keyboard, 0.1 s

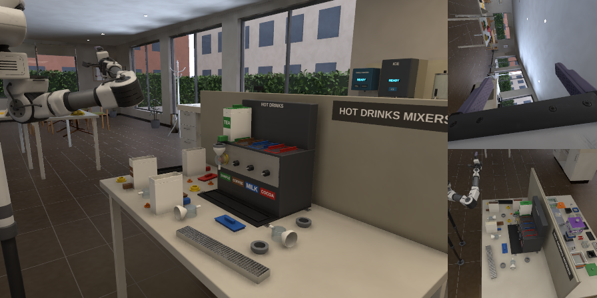R -601 -105 1515, -52 -21 83, -5 -96 -27, 110. Base. Camera 1246, 0 21 98, 100 0 0

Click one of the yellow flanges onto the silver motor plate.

> d23 f20 w8 k6 e4 j9
